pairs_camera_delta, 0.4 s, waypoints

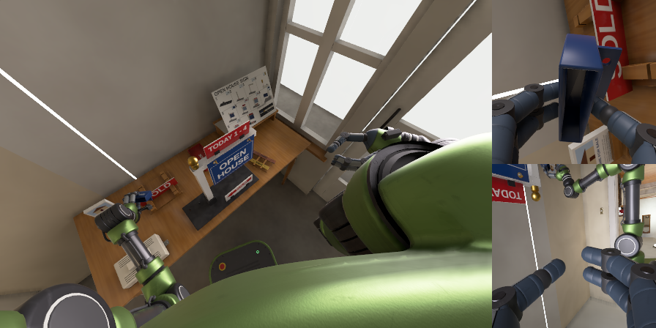R 232 -25 421, -97 22 6, 16 84 -53, 16, tips 0 -17 145, 12 16 146, -12 16 146. L -518 165 774, -36 -35 86, 10 90 41, 23, tips 0 21 145, 12 -19 146, -12 -19 146. Base. Camera 1620, 0 -53 -85

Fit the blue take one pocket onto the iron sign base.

R: grip=-1 thumb thumb_x=+0 thumb_y=+0 thumb_z=+0 index index_x=+0 index_y=-1 index_z=+0 middle middle_x=+0 middle_y=+0 middle_z=+0 | L: position x=+48 y=+2 z=+11 rotation rx=-6.0 ry=+2.3 rz=+27.3 grip=-15 thumb thumb_x=+0 thumb_y=-14 thumb_z=-4 index index_x=+0 index_y=+13 index_z=-5 middle middle_x=+0 middle_y=+13 middle_z=-5 | base forward=+0 left=+0 turn_left=+0.0
